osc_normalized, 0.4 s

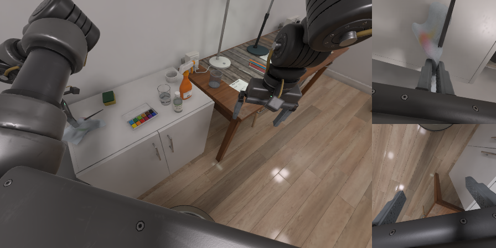R 441 -120 286, 0 0 -100, 0 100 0, 110. L 374 592 118, 0 1 -100, -59 -81 -1, 9. Base. Camera 123 19 616, 59 15 -79, 24 -97 0

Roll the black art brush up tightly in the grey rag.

[0.000, 0.000, 0.000, 0.000, 0.000, 0.000, -1.00, -0.122, -0.365, 0.148, 0.000, 0.000, 0.000, 0.87, 0.000, 0.000, 0.000]
